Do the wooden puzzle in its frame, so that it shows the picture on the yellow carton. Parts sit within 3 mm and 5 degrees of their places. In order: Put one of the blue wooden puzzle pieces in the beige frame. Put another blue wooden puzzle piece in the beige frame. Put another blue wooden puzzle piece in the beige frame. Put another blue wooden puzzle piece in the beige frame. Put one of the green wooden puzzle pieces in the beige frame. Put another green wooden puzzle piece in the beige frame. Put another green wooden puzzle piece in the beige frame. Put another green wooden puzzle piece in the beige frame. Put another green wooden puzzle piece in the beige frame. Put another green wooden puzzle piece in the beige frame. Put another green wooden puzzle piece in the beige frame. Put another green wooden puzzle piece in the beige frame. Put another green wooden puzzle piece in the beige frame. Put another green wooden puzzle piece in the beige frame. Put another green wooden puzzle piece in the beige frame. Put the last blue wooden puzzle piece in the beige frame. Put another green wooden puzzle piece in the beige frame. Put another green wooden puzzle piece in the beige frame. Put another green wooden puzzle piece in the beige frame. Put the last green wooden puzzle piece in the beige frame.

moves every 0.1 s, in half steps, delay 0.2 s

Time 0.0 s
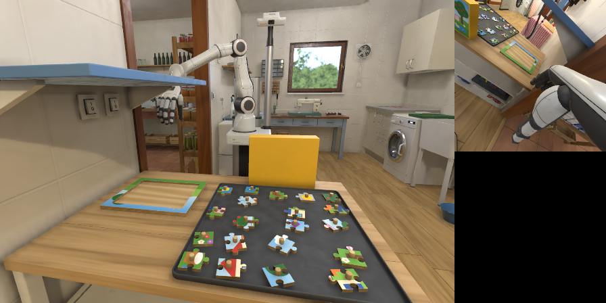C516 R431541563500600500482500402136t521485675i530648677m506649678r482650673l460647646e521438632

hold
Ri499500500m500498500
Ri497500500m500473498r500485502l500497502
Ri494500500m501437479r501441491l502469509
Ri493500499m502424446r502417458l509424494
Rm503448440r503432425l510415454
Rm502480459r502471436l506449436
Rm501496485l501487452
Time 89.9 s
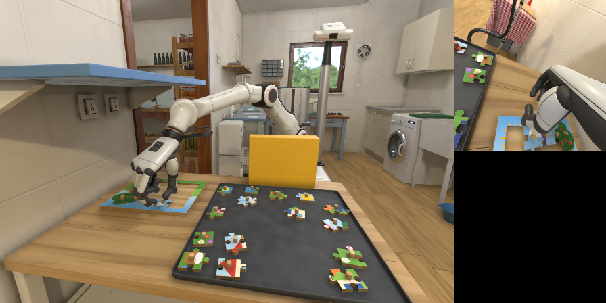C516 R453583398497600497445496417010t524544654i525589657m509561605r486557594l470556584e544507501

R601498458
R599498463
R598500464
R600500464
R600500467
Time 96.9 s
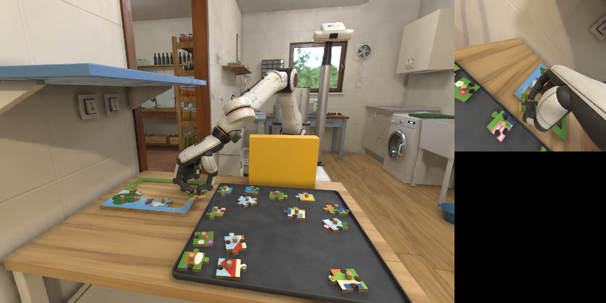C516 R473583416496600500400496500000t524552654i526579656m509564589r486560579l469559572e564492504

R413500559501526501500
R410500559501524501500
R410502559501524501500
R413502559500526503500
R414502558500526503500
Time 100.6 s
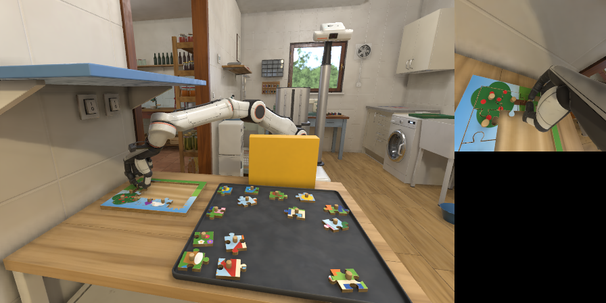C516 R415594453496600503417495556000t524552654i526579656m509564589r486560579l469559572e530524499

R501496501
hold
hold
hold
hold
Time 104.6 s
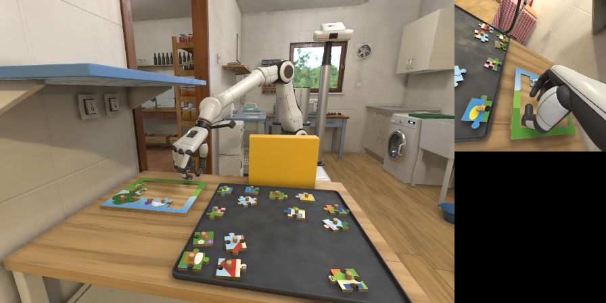C516 R471583446496600496450495414010t524544654i525589656m509562605r486558594l470555585e567482531

R567500490500442497500
R567500490500444497500
R567502490499444496500
R567502490499442496500
R567502490500442494500
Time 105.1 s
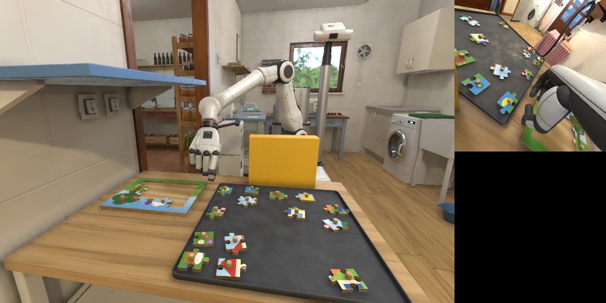C516 R489583444498600496500496400010t524544654i525589656m509562605r486558594l470555585e567482531

R567502490502444496500
R568504491502444496500
R568504491502444496500
R567502490500444497500
R564504490502446496500
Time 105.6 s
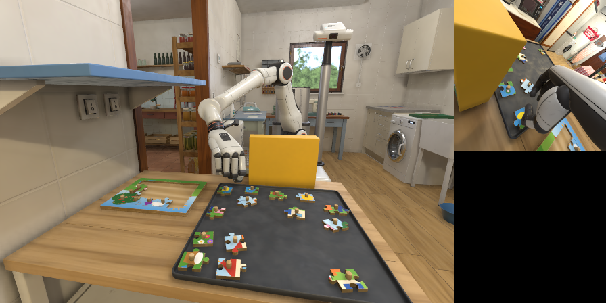C516 R507584442501600496551496414010t524544654i525589656m509562605r486558594l470555585e564484527

R553506492502454496500
R541512494502466496500
R524518497502480496500
R511520498500492497500
R503514500
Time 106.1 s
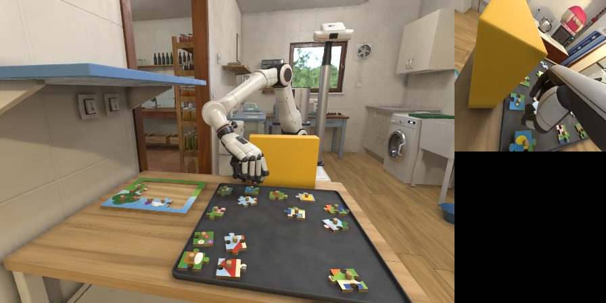C516 R522587440503600497581496442010t524544654i525589656m509562605r486558594l470555585e562486521

hold
hold
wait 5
R500500503
hold
hold
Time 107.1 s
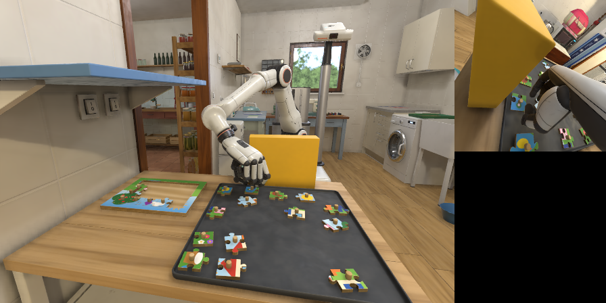C516 R522589440504600497582495443010t524544654i525589656m509562605r486558594l470555585e561487519

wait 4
R508512512t500505500i500495500
R513524520
R513524520i500495500
R512516516t500502500i500495500
R507508510t500502500i501495500
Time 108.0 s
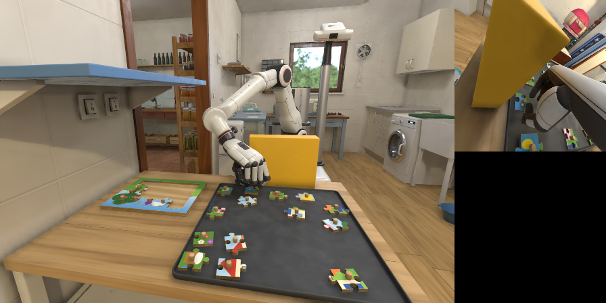C516 R524592442504600497582495443004t524548654i525586657m509562605r486558594l470555585e562486520

R503502503t500502500i501495500
Rt500503500i501495500
Rt500500499i500499499
Rt500503498i500497497m500500497r500500497l501501498
Rt501506497i501495496m500499495r500500496l501501496
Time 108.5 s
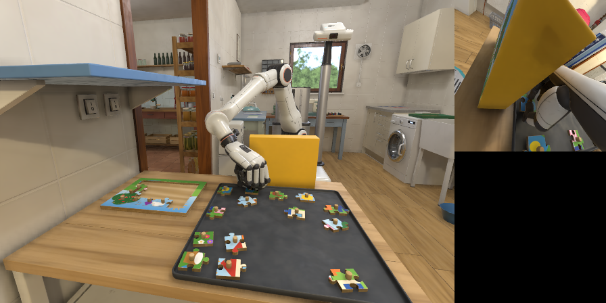C516 R525594444504600497582495443000t524551655i526580657m509562605r486558594l470555585e562486521

R501496501i501494497m500500495r500500496
R501476501t501507498i501494498m500500495r500500496l501501496
R496456504500504500500m500500496r499500496l501501496
R473452512500522500500m500500496r499500496
R447462516500540500500i501493497m500500496r500501496l500501497
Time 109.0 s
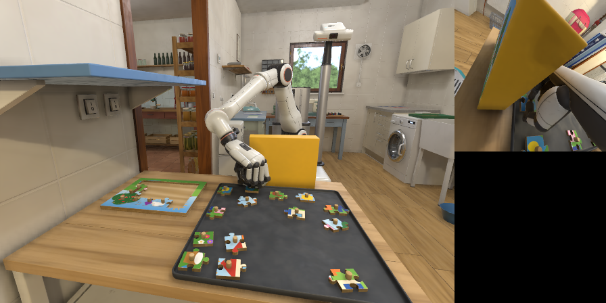C516 R525591444504600497582495443000t524552654i526579656m509562598r486558589l470557580e563486521

R431478523500550500500m500500496r500501496l500501497
R424490527500554500500m500500496r500501496l500501497
R421496530500554500500m500501496r500501496l500501497
R417496531500556503500
R412496532500556503500m500502498r499502498l500501498
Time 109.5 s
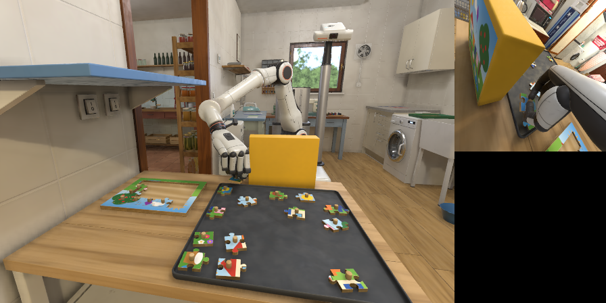C516 R508585449504600496552495415000t524552654i526579656m509562592r486558582l470558574e565483528

R408494533500554503500
R405494533500552503500
R405494533498550504500
R403496533498546504500
R401496532501542504500
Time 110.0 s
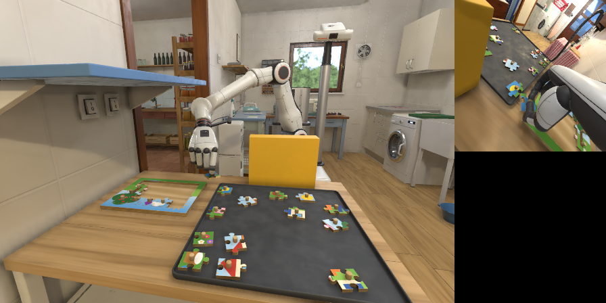C516 R483583457502600495504495400000t524552654i526579656m509564589r486560580l469560572e563483533

R401496529501540504500
R403496528500536503500
R401498523500532503500
R399500518501528504500
R399502512501524504500
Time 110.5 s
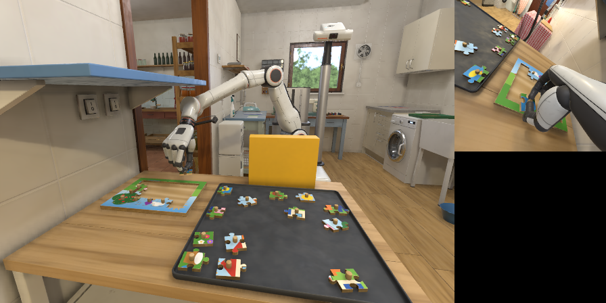C516 R456583465501600495466495406000t524552654i526579656m509564589r486560580l469560572e555486533

R398504508501520504500
R400506501500516503500
R400508495500512503500
R418512491500508506500
R441518489500506506500
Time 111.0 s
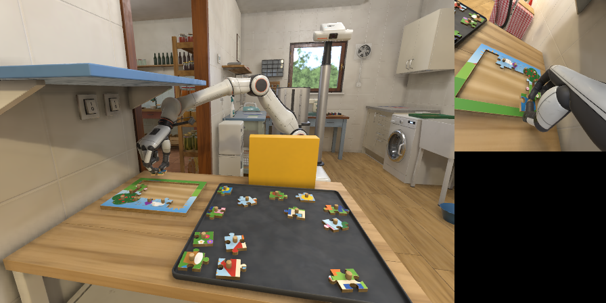C516 R427584466500600496449496414000t524552654i526579656m509564589r486560580l469560572e539496530

R468522492
R489526497
R499522499
R500514500
R503508500
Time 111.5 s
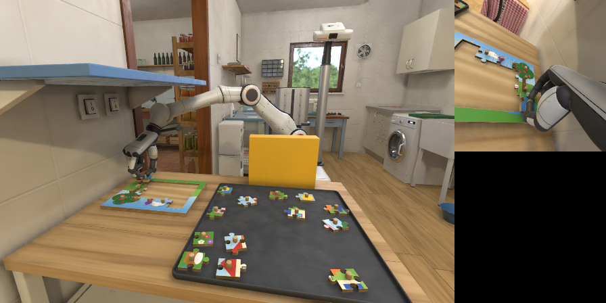C516 R416590464498600496446496416000t524552654i526579656m509564589r486560580l469560572e528507527

R501502501
hold
hold
R503498500
hold
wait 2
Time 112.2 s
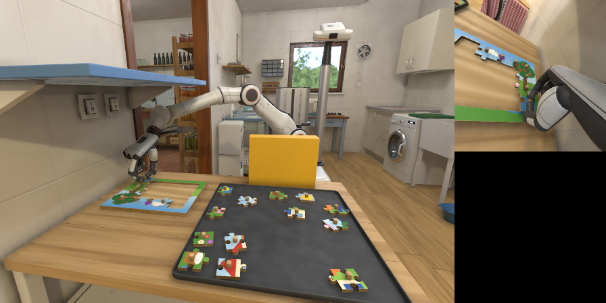C516 R416592464498600496446495416000t524552654i526579656m509564589r486560580l469560572e528508527

hold
hold
R503496500
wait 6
R503498500
R503498500500504500500
R504500499
R504504499500502500500
R503508500
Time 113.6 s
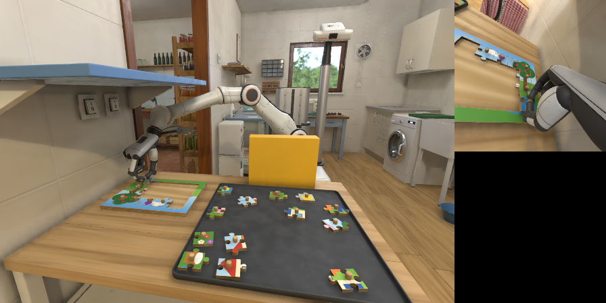C516 R416592464498600496445495417000t524552654i526579656m509564589r486560580l469560572e528507527

R501508501
R501508501
R501506501
R503504500
R503502500
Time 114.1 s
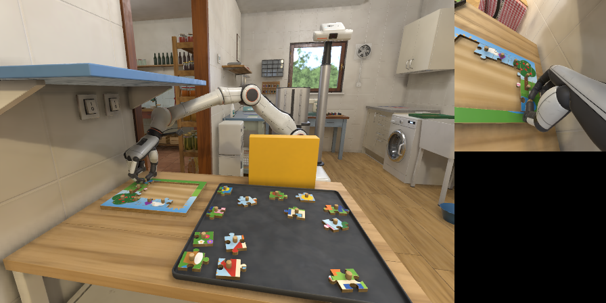C516 R416594464498600496444495417000t524552654i526579656m509564589r486560580l469560572e528507527

R503502500
R503504500
R501498501
hold
R503498500
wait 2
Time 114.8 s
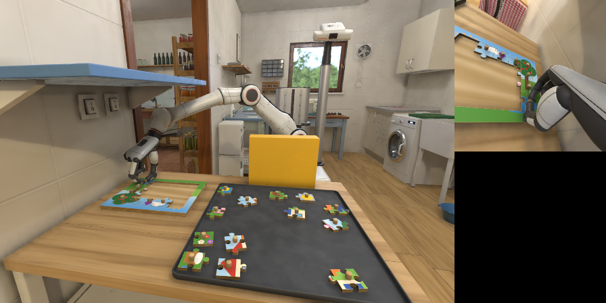C516 R416595464498600496444495417000t524552654i526579656m509564589r486560580l469560572e528508527

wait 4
Rt501503499i501497499
R500496500t500500499i500499500
Rt500499500i500501500
R501496501t500499500i500502500
R503494500t500498500i500502500
R503490500t500497500i499503500
R503474500t500493500i498508499m500498506r500500504l501498504
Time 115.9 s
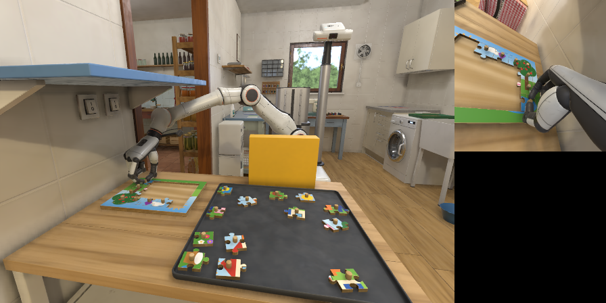C516 R416594464498600496444495417002t524550654i526581657m509564589r486560580l469560572e528508527

R510460502t500496500i499507499m500499508r500498505l500498504
R542456504500496500500m500500508r501496506l501497508
R581466504500492500500i500501500m499500509r500498507l500499505
R603478500500490500500m499499507r500499506l500500504
R611492493500488500500m500499505r500501505l501500502
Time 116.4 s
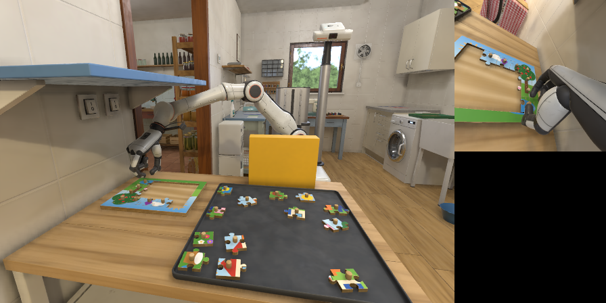C516 R422587464498600496446495416010t524544654i525589656m509563598r486557586l469556579e532503528

R611500484501488499500m500500503r500500503l501500502
R608498476501488499500r500500503l501500502
R607498469500486497500l500500502
R606496461500486497500l500499502
R602496454500486497500
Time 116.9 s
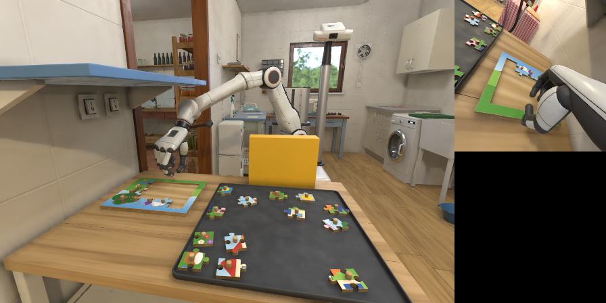C516 R451585460496600495455494411010t524544654i525589656m509562605r486557593l470557583e553488531

R600494448500486497500l501499501
R598496444500486497500
R597494443501486499500
R596494441500486497500
R593494438500486497500
